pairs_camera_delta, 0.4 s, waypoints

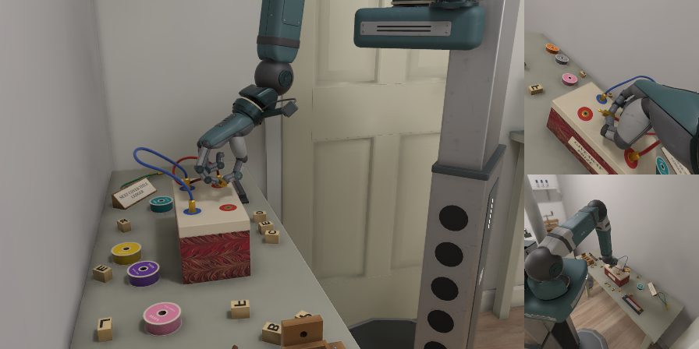R -78 21 876, -2 99 12, -91 3 -42, 0, tips 18 35 106, 19 57 108, 7 45 63. Base. Camera 1241, -2 -95 -32

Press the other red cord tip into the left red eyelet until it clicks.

position x=+2 y=-11 z=-21 rotation rx=+18.7 ry=-37.2 rz=+14.8 grip=-1 thumb thumb_x=+1 thumb_y=+10 thumb_z=-5 index index_x=+1 index_y=-9 index_z=-6 middle middle_x=+0 middle_y=+0 middle_z=-1 | base forward=+0 left=+0 turn_left=+0.0
